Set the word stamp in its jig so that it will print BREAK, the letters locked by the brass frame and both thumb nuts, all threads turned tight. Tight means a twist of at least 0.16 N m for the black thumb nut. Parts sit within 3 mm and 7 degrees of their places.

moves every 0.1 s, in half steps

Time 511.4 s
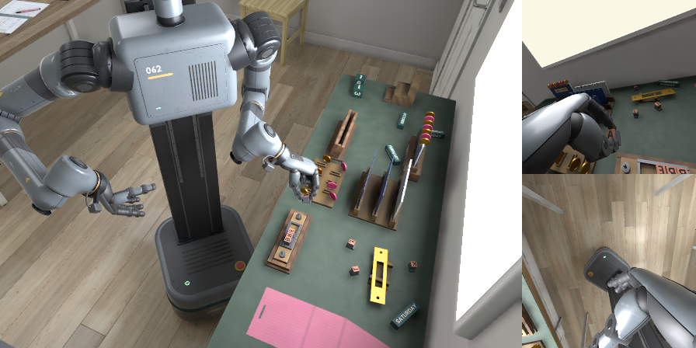C548 R424700410582540542455589504096t517487622i529606623m506607625r482607621e330659447 L534712427516594471402512485003t516468623i525441625m506455563r486458556e496691524

B500500488
B500500471
B500500454
R496500501 L498500498 B500500447
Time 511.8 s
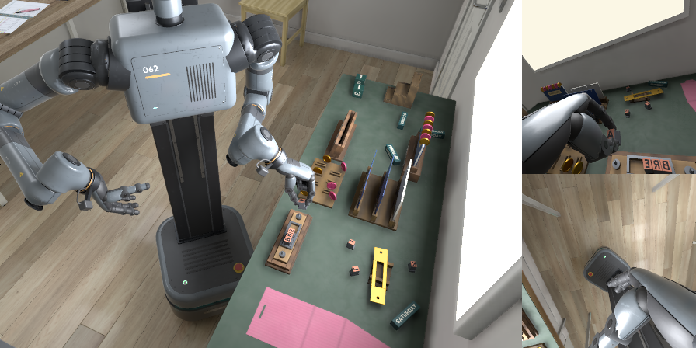C548 R418700411584540536455589507096t517487622i529606623m506607625r482607621e327659456 L529712420514594470401512493003t516468623i525441625m506455563r486458556e499691520

B500500453
B500500468
L502500502
R506500499
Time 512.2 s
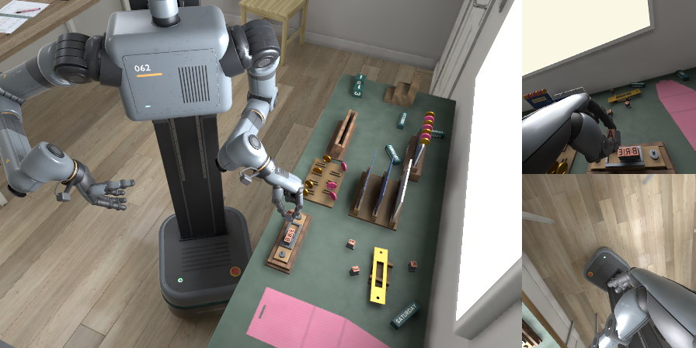C548 R410700414588540527456589512096t517487622i529606623m506607625r482607621e325659469 L521712411511594469401512503003t516468623i525441625m506455563r486458556e502691513

R504500499
hold
hold
hold
